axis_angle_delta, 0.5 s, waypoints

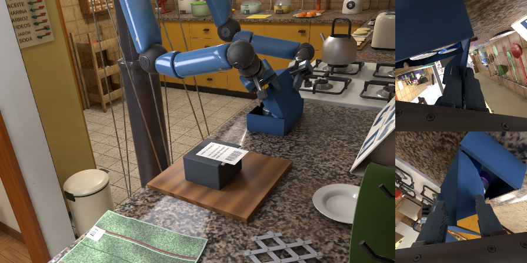R 493 -68 150, 7 71 -70, -70 -47 -55, 44. L 516 92 105, 14 -92 -36, 88 -5 46, 8. Base. Camera 921 -1085 542, -52 74 -43, 83 55 -8

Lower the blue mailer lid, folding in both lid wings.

right position: -2.4 0.2 -2.9; rotation: -0.39 -0.92 0.03 19.3; gripper: 4.4
left position: -1.5 0.0 -1.4; rotation: 0.01 -1.00 0.00 22.3; gripper: 0.0
base: 0.0 0.0 0.0
